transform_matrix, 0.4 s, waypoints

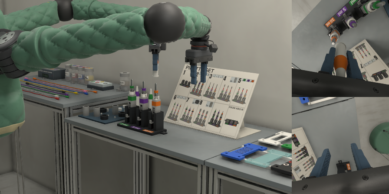R 726 -466 274, 0 0 -100, -100 -7 0, 46. L 773 -164 286, 0 0 -100, 75 67 0, 23. Camera -620 -1731 591, 64 74 -20, 76 -65 0
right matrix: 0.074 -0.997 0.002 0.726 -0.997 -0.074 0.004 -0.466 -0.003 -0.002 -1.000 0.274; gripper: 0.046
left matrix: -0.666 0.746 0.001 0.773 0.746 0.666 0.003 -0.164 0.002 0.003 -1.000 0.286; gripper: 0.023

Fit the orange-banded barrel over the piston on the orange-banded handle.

right matrix: 0.074 -0.997 0.002 0.726 -0.997 -0.074 0.004 -0.465 -0.004 -0.002 -1.000 0.274
left matrix: -0.666 0.746 -0.001 0.762 0.746 0.666 0.000 -0.180 0.000 -0.001 -1.000 0.271; gripper: 0.000
